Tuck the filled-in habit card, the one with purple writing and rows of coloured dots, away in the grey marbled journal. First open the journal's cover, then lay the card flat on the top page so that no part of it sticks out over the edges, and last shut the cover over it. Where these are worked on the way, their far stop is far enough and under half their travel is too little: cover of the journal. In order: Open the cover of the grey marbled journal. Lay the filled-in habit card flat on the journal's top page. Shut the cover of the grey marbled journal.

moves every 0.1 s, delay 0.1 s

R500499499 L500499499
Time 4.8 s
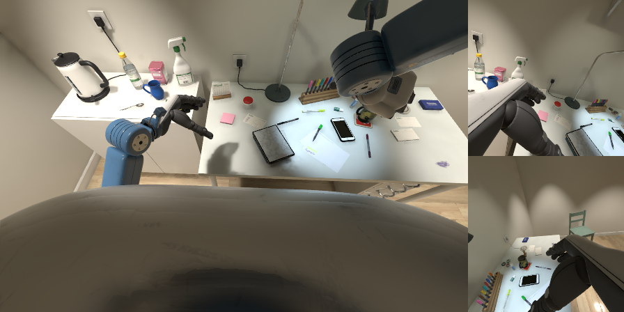C561 R599593358518574565596500473136t521485675i530648677m506649678r482650673l460647646e629473294 L473627363575561525527506404136t521515675i530352677m506351678r482350673l460353646e400662237

Ri499500500m500497500
Ri497500500m500473498r500485502l500497502
Ri494500500m501438479r501441491l502469509 L499499499
Ri493500499m502424446r502417458l508424494
Rm503446440r503431425l510415454
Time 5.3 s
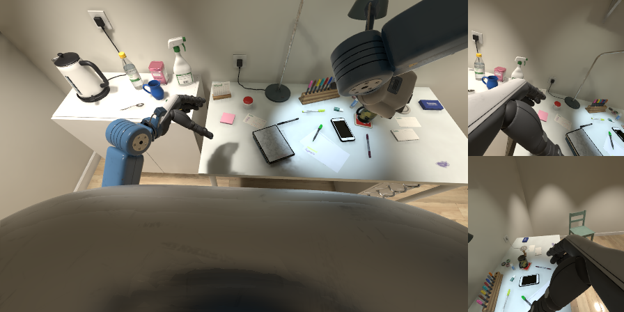C561 R599593358518574564596500473118t521485675i525648677m506599665r483606670l462625654e629473294 L473627363575561525527506404136t521515675i530352677m506351678r482350673l460353646e399662237

Rm502478458r502470440l507447436
R499499499r501494471l501486451
Rm500498491r501499496l500500482
Rm500500493r501500497l501500496
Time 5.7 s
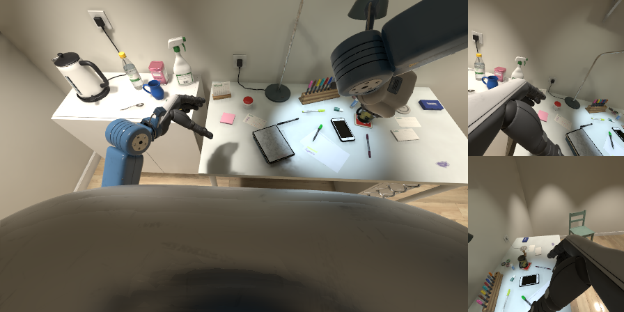C561 R599593358518574564596500473097t521484675i522643678m509562611r485557600l469554590e629473294 L473627363575561525527506404136t521515675i530352677m506351678r482350673l460353646e400662237

R500499498r500500497l501500497
R501500497500500501500r500500497l501500497
R502502496499501502500r500500497
R504504494498503503500r500500497l500501498e504501497
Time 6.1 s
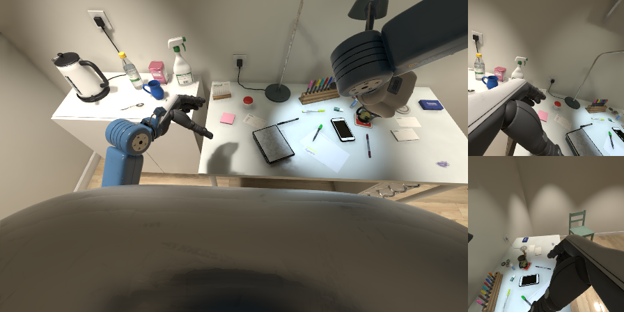C561 R599593358517575564596501473097t521484675i522643678m509562605r486556597l470554587e630473293 L473627363575561525527506404136t521515675i530352677m506351678r482350673l460353646e400662237

R506506493498504504500e505501496
R508508491498504506500r500501498e509502492
R509510488497505507500e513503489
R509511486496506509500e515504487
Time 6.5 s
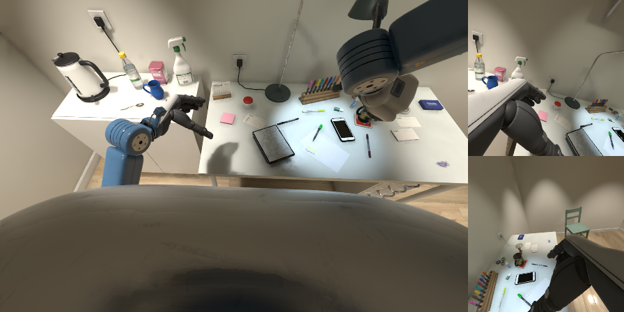C561 R602596355515578561595507468097t521484675i522643678m509562605r486557594l470555585e633474290 L473627363575561525527506404136t521515675i530352677m506351678r482350673l460353646e400662237

R509513485495507510500e516505486
R508515484495508512500e518506484
R506517482495509513500e520508483
R504518481495509515500e521509480
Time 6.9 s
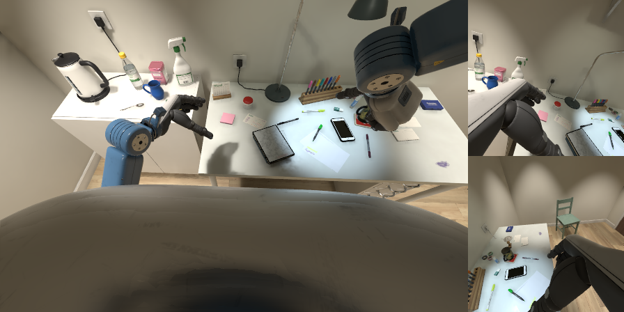C561 R605603349509583555589518458097t521484675i522643678m509562605r486557594l470555585e641476283 L473627363575561525527506404136t521515675i530352677m506351678r482350673l460353646e399662237

R502519480495509517500e522510478
R499519480496510519500e524512476
R495519481496511520500e525515476
R490519482497511522500e525518475
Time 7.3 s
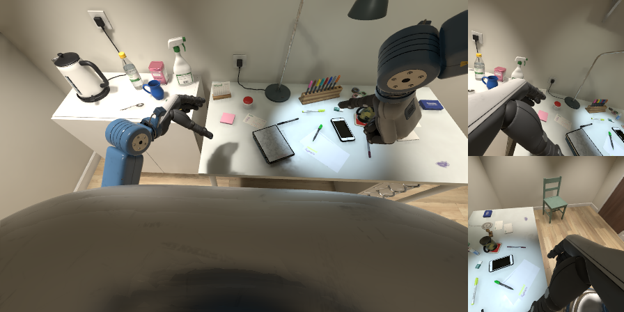C561 R605611341496587550575536445097t521484675i522643678m509562605r486557594l470555585e651481273 L473627363575561525527506404136t521515675i530352677m506351678r482350673l460353646e399662237

R486517484497512523500e525520474
R483515486498512524500e525522474
R479513489499512525500e525525474
R476511493500513527500e525528473
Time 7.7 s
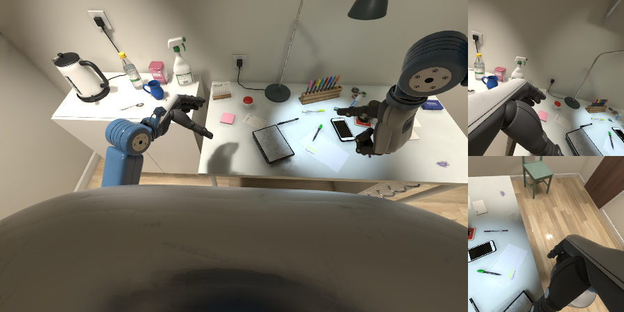C561 R598619335477584550550554432097t521484675i522643678m509562605r486557594l470555585e661489262 L473627364575561525527506404136t521515675i530352677m506351678r482350673l460353646e399662237

R474507497501514528500e525531473
R472504501502514528500e525535474
R471500504503514528500e523537475
R472498508503515528500e522541476
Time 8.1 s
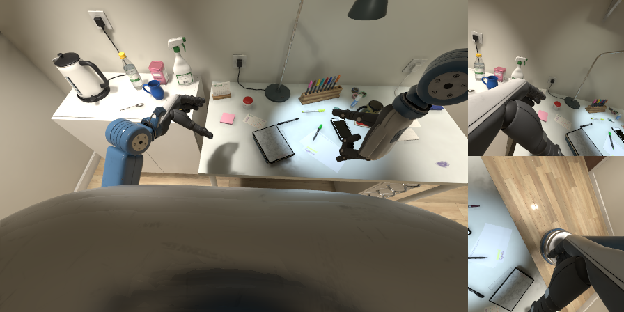C561 R586621335458570558511567427097t521484675i522643678m509562605r486557594l470555585e670502252 L473627364575561525527506404136t521515675i530352677m506351678r482350673l460353646e399662237

R473494512504515528500e521543477
R475492515504516528500e519546479
R478490518505516527500e517548481
R481489521504517526500e516550483
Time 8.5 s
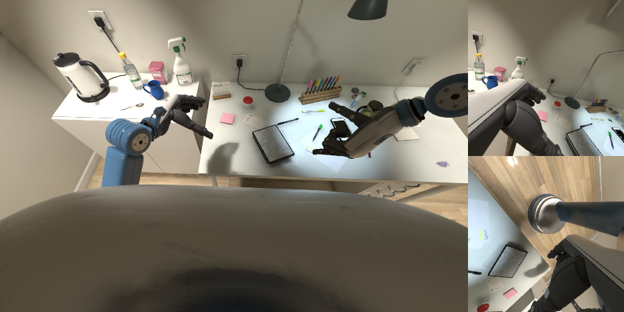C561 R576618342450549572468567433097t521484675i522643678m509562605r486557594l470555585e677518243 L473627364575562525527506404136t521515675i530352677m506351678r482350673l460353646e399662238

R484488522504517526500e512551487
R487489523504517525500
R490491523503517523500
R493493523502517522500
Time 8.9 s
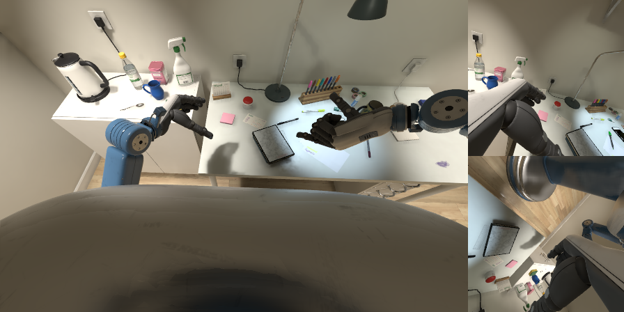C561 R570613352457528585432552448097t521484675i522643678m509562605r486557594l470555585e681537239 L473627364575562525527506404136t521515675i530352677m506351678r482350673l460353646e399662237

R495495523501517521500
R496498522500517519500
R497501521499517518500
R497504519498516516500
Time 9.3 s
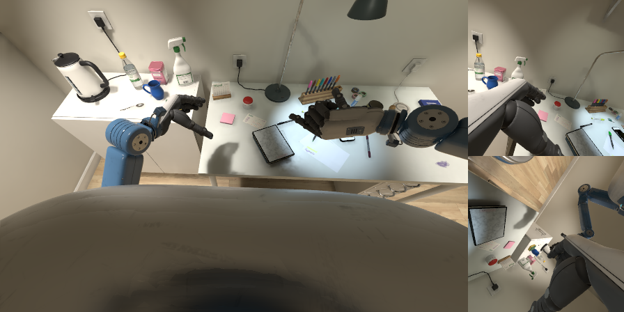C561 R570611362472519594410529468097t521484675i522643678m509562605r486557594l470555585e682555238 L473627364575562525527506404136t521515675i530352677m506351678r482350673l460353646e399662237

R497506517498514515500
R496508515497513513500e495540507
R495511513495512512500e494537509
R495513511495512511500e493536509
